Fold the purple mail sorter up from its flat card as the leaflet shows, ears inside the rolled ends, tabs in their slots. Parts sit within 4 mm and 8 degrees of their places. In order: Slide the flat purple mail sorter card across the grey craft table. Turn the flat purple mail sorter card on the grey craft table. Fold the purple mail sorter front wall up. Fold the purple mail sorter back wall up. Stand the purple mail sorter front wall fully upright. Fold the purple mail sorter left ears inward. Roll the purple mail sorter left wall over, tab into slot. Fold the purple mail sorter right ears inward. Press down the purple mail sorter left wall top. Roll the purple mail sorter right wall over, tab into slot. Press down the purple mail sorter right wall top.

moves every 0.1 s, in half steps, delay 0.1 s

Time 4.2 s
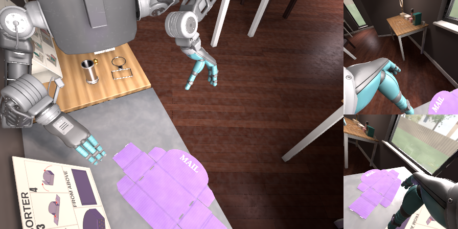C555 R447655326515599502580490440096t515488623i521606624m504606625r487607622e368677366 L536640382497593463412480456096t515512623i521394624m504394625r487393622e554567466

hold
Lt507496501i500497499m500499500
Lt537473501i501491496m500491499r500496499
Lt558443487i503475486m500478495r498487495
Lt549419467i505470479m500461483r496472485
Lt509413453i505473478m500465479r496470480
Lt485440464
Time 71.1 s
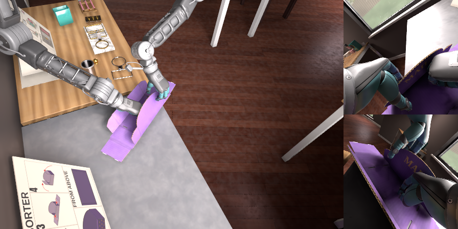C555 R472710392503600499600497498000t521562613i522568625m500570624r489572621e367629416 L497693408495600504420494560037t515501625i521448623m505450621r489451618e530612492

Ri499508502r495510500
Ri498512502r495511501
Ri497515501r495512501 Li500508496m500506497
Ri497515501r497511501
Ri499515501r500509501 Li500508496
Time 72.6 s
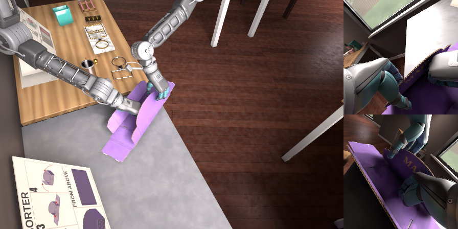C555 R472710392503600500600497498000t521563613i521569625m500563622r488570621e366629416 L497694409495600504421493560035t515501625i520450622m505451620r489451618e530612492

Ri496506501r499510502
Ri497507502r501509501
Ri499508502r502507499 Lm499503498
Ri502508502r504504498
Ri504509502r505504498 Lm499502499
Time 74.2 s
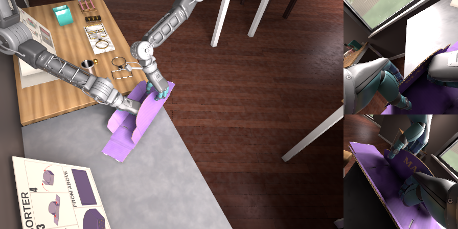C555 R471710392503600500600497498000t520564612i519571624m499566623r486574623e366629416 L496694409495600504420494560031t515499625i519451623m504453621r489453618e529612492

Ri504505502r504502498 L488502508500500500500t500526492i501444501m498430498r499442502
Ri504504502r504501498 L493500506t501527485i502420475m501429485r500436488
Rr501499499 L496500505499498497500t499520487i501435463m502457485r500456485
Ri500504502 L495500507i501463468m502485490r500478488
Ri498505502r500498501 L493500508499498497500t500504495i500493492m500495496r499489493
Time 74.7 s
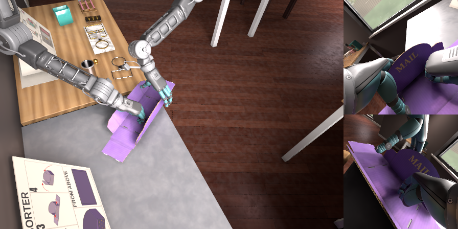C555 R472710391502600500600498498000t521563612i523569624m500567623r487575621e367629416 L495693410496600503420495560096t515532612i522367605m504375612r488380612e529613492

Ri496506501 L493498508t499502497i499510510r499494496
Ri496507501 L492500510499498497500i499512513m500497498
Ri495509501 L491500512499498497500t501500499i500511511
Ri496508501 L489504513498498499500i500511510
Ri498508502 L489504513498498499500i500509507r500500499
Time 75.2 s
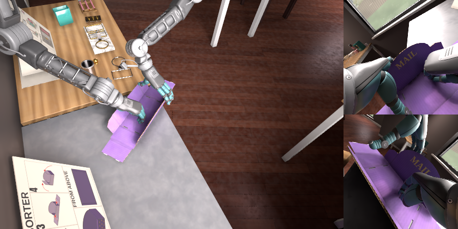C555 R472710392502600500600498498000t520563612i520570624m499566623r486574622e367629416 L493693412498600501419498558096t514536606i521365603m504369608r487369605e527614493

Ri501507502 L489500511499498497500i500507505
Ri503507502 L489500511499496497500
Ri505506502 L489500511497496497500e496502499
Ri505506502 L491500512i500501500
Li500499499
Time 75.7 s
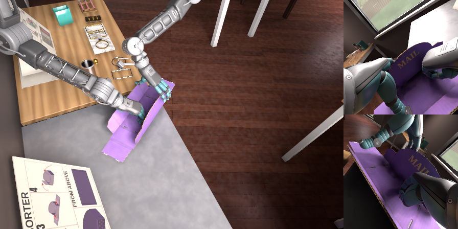C555 R472710392502600500600498498000t521563612i522570624m499566623r486574622e367629416 L490693415501600499417501556096t515536606i521374610m504369608r487369604e526615494

Ri500505502 Li500498499
Ri497505501 Li500498499
Ri496505501 Li500498499
Ri496506501
Ri495505501 Li500499499
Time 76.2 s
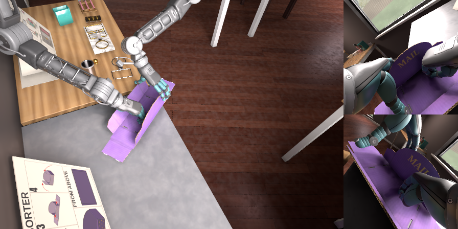C555 R472710392502600500600498498000t521563612i521570624m499566623r486574622e367629416 L489693415501600499417501556096t515536606i521372608m504369608r487369604e526615494

Ri496504501 L501502503
Ri498503501
Ri501502502
Ri503502502
Ri504501502
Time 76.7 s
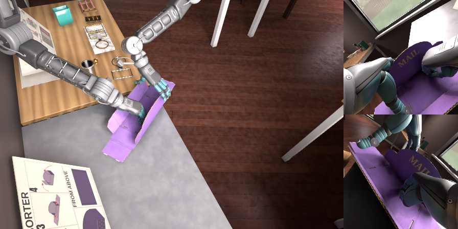C555 R472710392502600500600498498000t519563612i519570624m499566623r486574622e367629416 L490693416501600499417501556096t515536606i521370607m504369608r487369604e526615494

Ri504502502 L497502503501500498500
Ri503504502 L479506511497500492500
Ri501506502 L463512518492500488500
Ri498509502 L468520516489500485500
Ri496511501 L488528508488500480500i500501501
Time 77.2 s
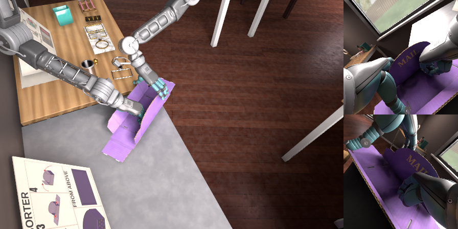C555 R472710391502600500600498498000t521563613i523569625m499566623r486574622e367629416 L486694417506600496417507556096t515536606i521370606m504369608r487369604e523617495

Ri496513501 L499532504488500480500
Ri495514501 L503530503488500482500
L511516500492500488500i500502502
Ri497512501 L526504495495500492500
Ri501510501 L539498489497498492500t499499502i500502502
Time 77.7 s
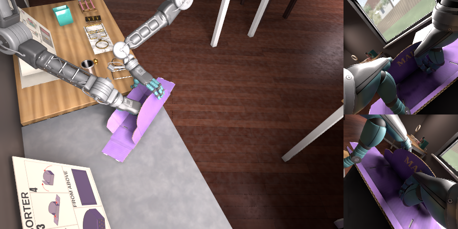C555 R471710393502600500600498498000t520564612i519572624m499566623r486574622e367628416 L484699418520597486420524555096t516537605i521369606m504369608r487369604e517621494

Ri504506502 L536496490497498492500
Ri505502502 L526500495497500492500t499498502e509496493
Ri504497502 Lt499498502
Ri504495501
Ri502496501 L506508502i501501500
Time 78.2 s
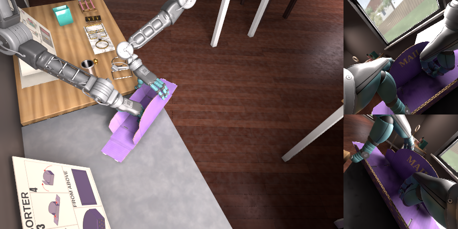C555 R472710391503600499600497498000t521564612i522571625m499566623r486574622e367629416 L490697416522596484420527554096t516537606i521371608m504369608r487369604e520619493

Ri501498501
Ri498500501
Ri496502501 L508508501t498499501
Ri496505500 L511508500498502495500i500500499
Ri496506500 L513508499i500499499
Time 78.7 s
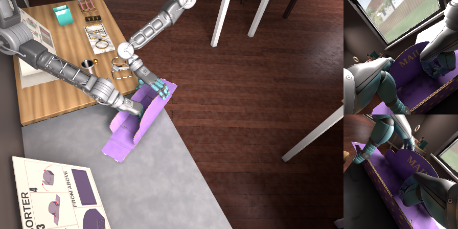C555 R472709391503600500600497497000t520564612i520570626m499566623r486574622e367629416 L490697415522596484420527554096t515536606i521371607m504369608r487369604e520619493

Ri498508500 L513508499498504495500
R490520503500500506500i500509501 L513508499
Ri503507502 L513508499500504496500i500500501
Ri505505502 L511510500
Ri505503502
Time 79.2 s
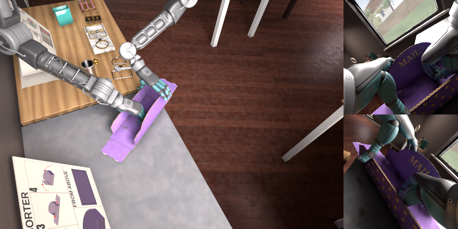C555 R472710391503600500600497498000t521564612i520572625m499566623r486574622e367629416 L492697414521596484422527556096t516536606i521369606m504369608r487369604e521618493

Ri505502502
Ri503501502 Li501502501
R489512511i500502502
R494478504i497505501 Li501502501
R501438496500496504500i496505500
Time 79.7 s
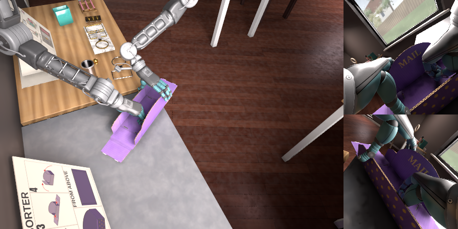C555 R471709391502600500600498497000t521564612i523573627m499566623r486574622e367629416 L493697414521596484422527556096t515536606i520370607m504369608r487369604e522618493

R512412481498502499500i497501499 Lt497499500i501501501
R511418478498510495500i500498499
R504434484499522491500
R499446485499530487500i501498500 Li501501501
R498450482498532484500 Lt498498501
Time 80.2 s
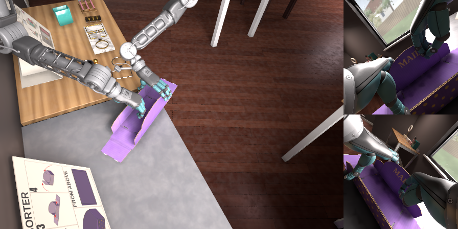C555 R473688386508600498598492484000t521565611i521573626m499566623r486574622e362629419 L493697414521596484422527556096t515537606i521370607m504369608r487369604e522618493

R499456480498532484500
R502470479495534485500e496504550 Lt498498502
R504486480494532487500e501502541 Li501502502
R502496488497520492500e501500524
hold
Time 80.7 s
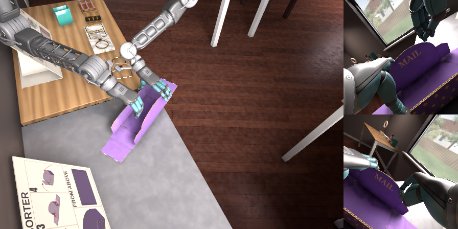C555 R474681381518598491589480459000t521565612i521573626m499566623r486574622e361629430 L493697414521596484422527556096t515536606i521370607m504369608r487369604e522618493

hold
R499500502500500500500
R499500502
Rt499490506i500509500m498505501r501500500
Rt496463515i500528496m498518501r501507500
Rt495424509i500540491m498542497r501528497
Rt495417493i500543484m503551490r499544489
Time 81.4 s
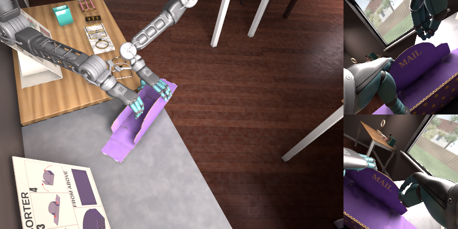C555 R474681381519598491589479458027t518542623i521592624m498577624r486580622e361629430 L493697414521596483422527556096t515536606i521370607m504369608r487369604e522618493

Rt497437481m503540487r499542485 Li501502501
Rt499468482i500516489m505524488r501525488
Rm504512493r503511493
Rm503506496r502506495
R499506502m501502498r501504497 Li500501500
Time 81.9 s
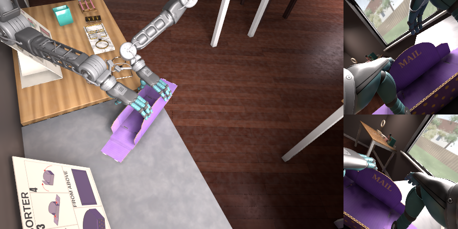C555 R474681381519598491589479459096t515464607i521629607m504629609r487628607e361629430 L493697414521596483422527556096t515536606i521371607m504369608r487369604e522618493

R501526503t500499499e495500481
R502548501e497500475
R499552497e504500484 Li501500501
R500546500e507500494 Li501500501
R501538503e504500489
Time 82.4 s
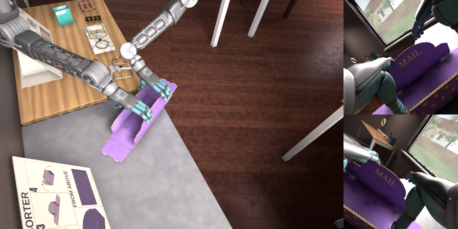C555 R474689381518598491589480459096t515464606i521630607m504630608r487631605e361629427 L492697414521596484422527556096t515536606i521371607m504369608r487369604e522618493

R502532501e501498481
R500528500e504498484
R500526500e507500494 L503506503
R501518503e504502500 L504484506503502499500
R499510502i500500501e502502501 L504458506507502505500t498499500
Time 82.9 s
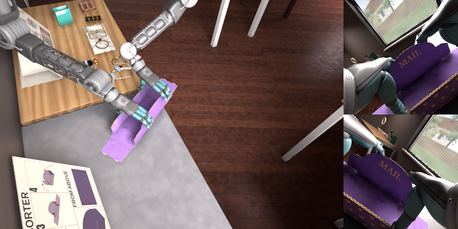C555 R475697381519598491589479459096t515463606i521630606m504630608r487631605e362629424 L493697414521596484422527556096t514536607i521370607m504369608r487369604e522618494

Re499500502 L505444504505500508500t500500499
Rt501501500 L506448511505494508500t502501499i499500499
L516470532506482507500
Ri501498502 L527494553504474506500
L533516569501478503500i500499500e513488539
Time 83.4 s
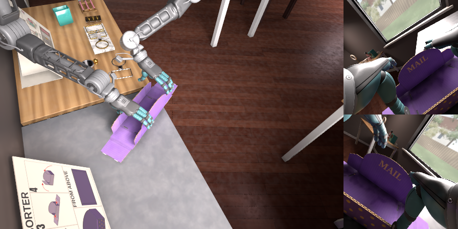C555 R475697380518598491589480459096t515463605i521631606m504630608r487631605e363629424 L494686418516598490417518553096t515536606i521371607m504369608r487369604e527614497

Rt500502502i501497502 L533532569500488500500
L523544545
L507550520
L499550502
L498552499
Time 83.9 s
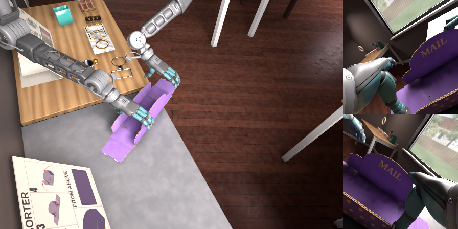C555 R475697381518598492589480459096t515463606i521630607m504630608r487631605e362629423 L501694431515598492412517544096t515536606i521370607m504369608r487369604e528613505

L499552502e484514485
L499548502
L501528498
Rt501502502i500499501 L500510500
hold
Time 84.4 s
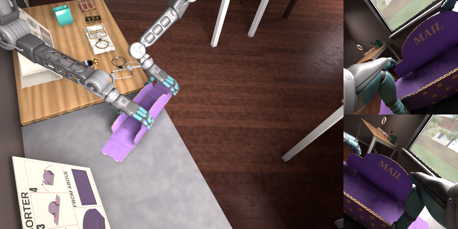C555 R475697381518598491589480458096t515463606i521630607m504630608r487631605e363629424 L501706431515598492412517544096t515537606i521370607m504369608r487369604e524616503

hold
Li500512510m500512510r500512510
L500498500
Rt501501501 L500500500i500513510m500513510r500511509
Li500514508m500513508r500511508
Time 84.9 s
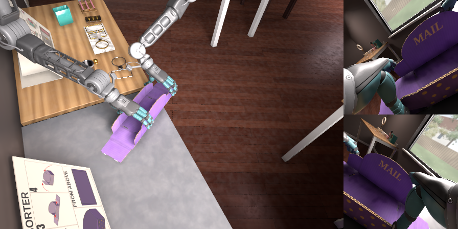C555 R475697381518598491589480459096t515464606i521630607m504630608r487631605e363629424 L501706431515599492412517544096t515537606i521380616m504380617r487380613e524616503

Li500506504m500512507r500511507
L499500502i500498498m500512505r500512506
Ri500498501 L499502502m500512502r500513503
Lm500511501r500512501
Lm500513500r500512500
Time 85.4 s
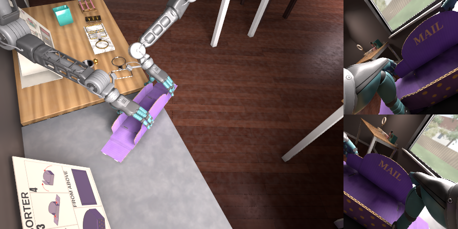C555 R475697381518598491589480459096t515464606i521629607m504630608r487631605e363629423 L501706431515598492412517544096t515537605i521383617m504400625r487400622e524616503

Lt501491507i500506503m500501501r500495500
L498500499t501487509i500510504m500501500
Ri500500501 L499498497t501492506i500506503m500497501
L497496497501500503500t501499501i500501501r500499500
L498496495m501501500
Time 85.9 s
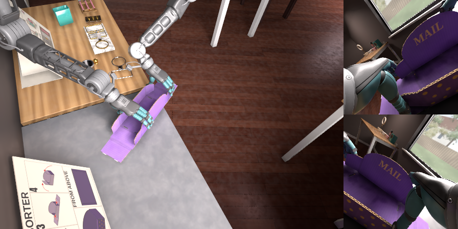C555 R475697381518598492589480459096t515464606i521630607m504630608r487631605e363629423 L501706431515599492412517544096t514528612i521390620m503402626r487396622e524616503

Rt501501500 L497496492503500503500
L497496492502500505500t501499501i500501501
L495494492502500505500t501497502i500502501
L496494494t501496502i500503501m500502500
L495494492503500503500t502496502i500504501m500503500r500501500
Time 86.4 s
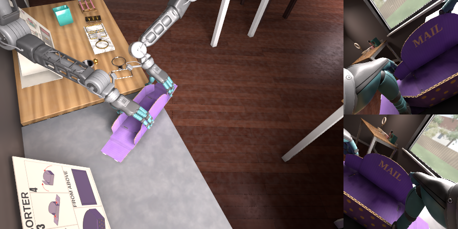C555 R475697381518598491589480459096t515463605i521630607m504630608r487631605e363629423 L500705429511599494411513545096t514529612i520390621m504403626r487396622e525616503

Rt502502502 L495496490502500505500t502496502m500504500
L495494490502500505500i501503501
Ri501499500 L493494491502500505500t501497502i501503501m500503500
L494496489t501497502i500503501m500503500
Ri501499500 L495498490502500505500t502497502i500503501m500503500
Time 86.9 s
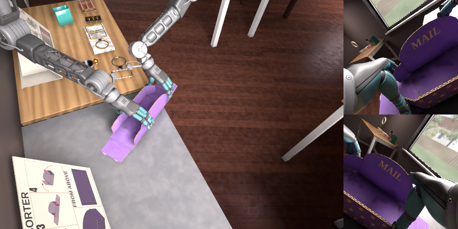C555 R475697381518598492589480459096t515464606i521629607m504630608r487631605e362629423 L499704428508600496411509545096t513525614i521394622m504405626r487397622e526615502

L496498494t503496502i500504501m500504500
Lr500501500
Lt502496502i500504501m500504500
Lt502490505i500509503m501508499r500506500
Li501510504m501508500
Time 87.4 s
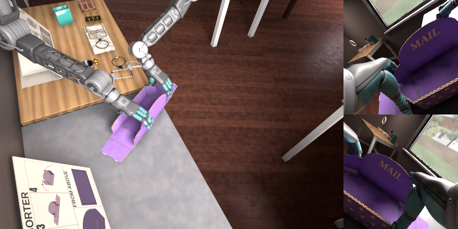C555 R475697381518598492589480459096t515464606i521629607m504630608r487631605e363629423 L499703427506600497411507545096t514519617i520399623m503410626r487399622e526615501

Ri500501500 Lt501490505i501509504m500507500r500505500
Lt500492503i501507502
Lt501475507i500520500m500515498r500511500
R497506501499502497500 Lt501469504i500520499r500515500
Rt501502502 Lt502473502i500517499m501513497
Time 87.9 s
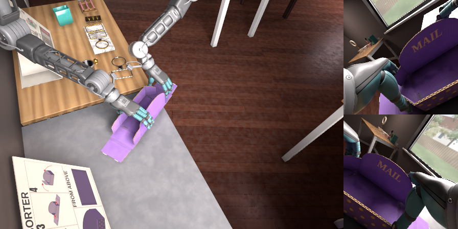C555 R475697381518598492589480459096t515463606i522630607m504630608r487631605e363629423 L499703427506600497411507545066t514500625i520413627m504423625r487410622e526615501

R497508503 L496502500500500500500t502475499i500516498m500511498r500510500
Lt502480496i500516497m500511498r500511500
Lt502480494i501519496m500513499r500512500
L496500499t502485493i501521496m501520499r500520499
Lt500497498i501509499m500510502r500515500
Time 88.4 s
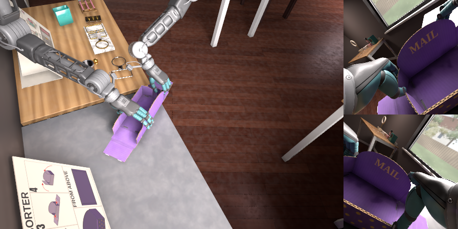C555 R475697381518598491589480458096t514464606i522630607m504630608r487631605e363629424 L499703427506600497411507544012t517465623i520433624m504443622r487430622e526615501

Rt503501501 Lt498505500i501511499m500510501r500517499
Lt497509502i501506500m500504501
Rt504501501 Lt497510502i501504500m500502501
Lt498509502i500501500
Rt505501501 Lt498507501
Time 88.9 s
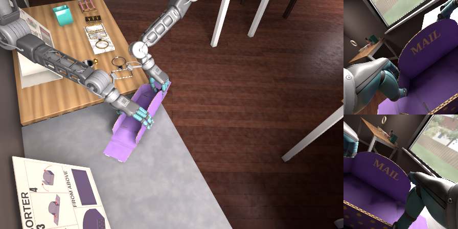C555 R475697380518598491589480458096t513464606i522630607m504630608r487631605e363629424 L499703427506600497411507544011t516473623i521438625m504455624r487450621e526615501

Li501500500m500499501
Lt499498500i501502500m500500501r500502501
Rt505501500 Lt500497500i501506500r500503500
Lt499498500i500506500r500503500
Li500505499
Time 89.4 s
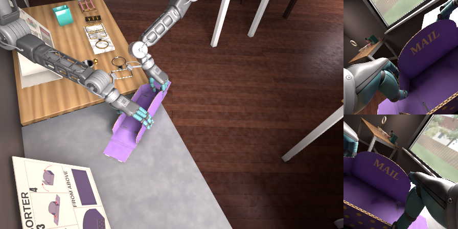C555 R475697380518598491589480458096t515463606i522630607m504630608r487631605e363629423 L499703427506600497411507544016t516477624i521438626m504454626r487452622e526615501

hold
Rt504502502
L498502506500500500500t499500500i501501500m499496501r500496501
L504500519500496500500t499507500i501490501m499484502r499484503
R499506504t503502502 L505500530502494501500t499514500i500484500m499468501r499468502
L508500535502494501500t500515500i500482499m500469500r500468500
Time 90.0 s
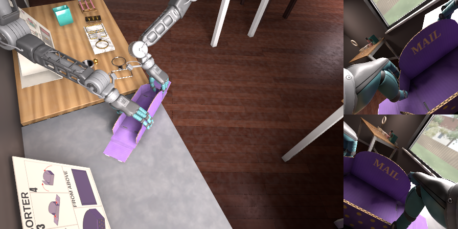C555 R474697380518598491589480458096t516463606i522630607m504630608r487631605e363629423 L499703428506600497410507543021t515479625i521436627m504449626r487447623e526615502

R498506506499498497500t502502502 L508500535501492503500i500482498m501480498r501480498e511490517
R498504506499494497500 L508500535501490503500i500488499m501487498r501491498
R497504507499492497500i500499500 L502500529501492503500i500494500r501494499
R495502507501490498500t500502501 L491502518500494500500i500499500
R495502507500490500500t499502501 L486502509500496500500
